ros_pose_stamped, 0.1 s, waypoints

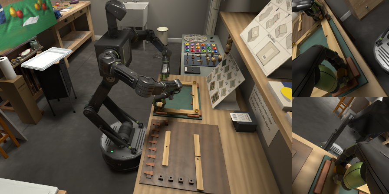R 358 -187 51, -1 -1 -100, -100 7 1, 18, tips 14 30 124, 24 62 125, 5 65 125, -9 41 58, -21 40 52. L 346 178 52, 1 0 -100, 0 100 0, 18, tips 16 -31 123, 24 -62 125, 6 -66 125, -10 -40 59, -21 -40 53. Base. Camera 469 -1187 926, -16 77 -61, 98 18 -3
right_pose: {position: {x: 0.3578, y: -0.1867, z: 0.0506}, orientation: {x: 0.681, y: -0.733, z: -0.001, w: 0.006}}
right_gripper: {position: 0.0181}
right_thumb: {thumb_x: 0.0141, thumb_y: 0.0302, thumb_z: 0.1239}
right_index: {index_x: 0.0236, index_y: 0.0621, index_z: 0.1250}
right_middle: {middle_x: 0.0054, middle_y: 0.0646, middle_z: 0.1253}
right_ring: {ring_x: -0.0095, ring_y: 0.0409, ring_z: 0.0578}
right_little: {little_x: -0.0211, little_y: 0.0397, little_z: 0.0525}
left_pose: {position: {x: 0.3458, y: 0.1779, z: 0.0523}, orientation: {x: 0.002, y: 1.000, z: 0.002, w: 0.003}}
left_gripper: {position: 0.0176}
left_thumb: {thumb_x: 0.0160, thumb_y: -0.0314, thumb_z: 0.1234}
left_index: {index_x: 0.0241, index_y: -0.0623, index_z: 0.1251}
left_middle: {middle_x: 0.0057, middle_y: -0.0657, middle_z: 0.1254}
left_ring: {ring_x: -0.0096, ring_y: -0.0399, ring_z: 0.0590}
left_little: {little_x: -0.0212, little_y: -0.0397, little_z: 0.0533}
base: {forward: 0.0000, left: 0.0000, turn_left: 0.000}

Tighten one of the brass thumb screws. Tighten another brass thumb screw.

right_pose: {position: {x: 0.3561, y: -0.1890, z: 0.0506}, orientation: {x: 0.390, y: -0.921, z: 0.000, w: 0.001}}
right_gripper: {position: 0.0033}
right_thumb: {thumb_x: 0.0175, thumb_y: 0.0501, thumb_z: 0.1171}
right_index: {index_x: 0.0220, index_y: 0.0524, index_z: 0.1218}
right_middle: {middle_x: 0.0057, middle_y: 0.0536, middle_z: 0.1209}
right_ring: {ring_x: -0.0100, ring_y: 0.0414, ring_z: 0.0567}
right_little: {little_x: -0.0207, little_y: 0.0397, little_z: 0.0523}
left_pose: {position: {x: 0.3478, y: 0.1783, z: 0.0523}, orientation: {x: 0.350, y: 0.937, z: 0.001, w: 0.003}}
left_gripper: {position: 0.0041}
left_thumb: {thumb_x: 0.0162, thumb_y: -0.0477, thumb_z: 0.1176}
left_index: {index_x: 0.0222, index_y: -0.0536, index_z: 0.1224}
left_middle: {middle_x: 0.0058, middle_y: -0.0554, middle_z: 0.1216}
left_ring: {ring_x: -0.0097, ring_y: -0.0405, ring_z: 0.0581}
left_little: {little_x: -0.0212, little_y: -0.0410, little_z: 0.0515}
base: {forward: 0.0001, left: -0.0002, turn_left: 0.000}
